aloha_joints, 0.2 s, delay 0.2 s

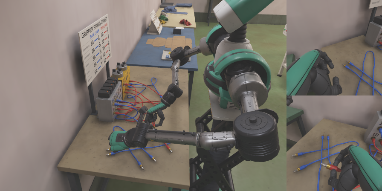R joints 59 29 -99 118 13 -61 115, 336 100 92, -7 50 -87, 100 5 -5, 1, tips 18 34 106, 19 56 108, 6 45 62, -10 43 56, -22 42 51. L joints 70 92 -91 111 107 -27 11, 433 322 180, -1 -50 -87, -100 3 -1, 13, tips 18 -27 106, 17 -67 108, 6 -43 74, -10 -40 66, -22 -39 59. Torso joints 390. Base. Camera 232 952 818, 16 -84 -53, -98 -18 0
[1.229, 1.603, -1.585, 1.935, 1.863, -0.463, 0.197, 0.14, 0.018, -0.027, 0.106, 0.017, -0.067, 0.108, 0.006, -0.043, 0.074, -0.010, -0.040, 0.066, -0.022, -0.039, 0.059, 1.028, 0.510, -1.730, 2.059, 0.221, -1.071, 2.006, 0.01, 0.018, 0.034, 0.106, 0.019, 0.056, 0.108, 0.006, 0.045, 0.062, -0.010, 0.043, 0.056, -0.022, 0.042, 0.051, 0.390, 0.000, 0.000, 0.000]

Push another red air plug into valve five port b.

[1.229, 1.602, -1.585, 1.935, 1.863, -0.463, 0.198, 0.14, 0.018, -0.027, 0.106, 0.017, -0.067, 0.108, 0.006, -0.043, 0.074, -0.010, -0.040, 0.066, -0.022, -0.039, 0.059, 0.979, 0.637, -1.625, 2.143, 0.213, -1.334, 2.240, 0.00, 0.020, 0.055, 0.093, 0.024, 0.035, 0.093, 0.006, 0.045, 0.063, -0.011, 0.043, 0.056, -0.021, 0.041, 0.051, 0.390, 0.000, 0.000, 0.000]
